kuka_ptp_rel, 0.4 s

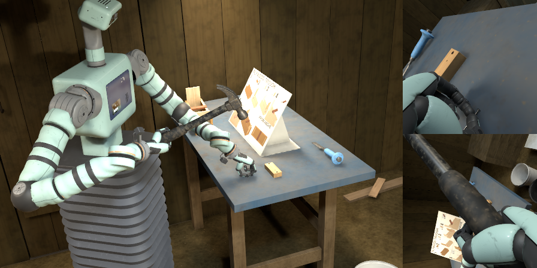R joints -8 59 11 132 -69 57 -117, 322 -200 377, -11 94 31, 71 30 -64, 0, tips 33 55 80, 18 29 63, -2 28 60. L joints 27 25 -41 87 154 88 -136, 492 181 -4, 0 0 -100, -93 -37 0, 0, tips 16 -34 89, 16 -45 90, 6 -37 55. Torso joints 330. Base. Camera 851 -1431 973, -29 86 -42, 96 28 -8

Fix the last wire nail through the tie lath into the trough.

R: PTP_REL {A1 -0.07, A2 -0.01, A3 0.06, A4 0.04, A5 0.01, A6 0.01, A7 -0.03}
L: PTP_REL {A1 0.41, A2 0.89, A3 -0.01, A4 2.02, A5 0.05, A6 2.23, A7 -0.94}
L: GRIP(0.4)
L: SET_thumb({thumb_x -0.1, thumb_y -1.2, thumb_z -0.3})
L: SET_index({index_x 0.5, index_y 1.4, index_z 0.2})
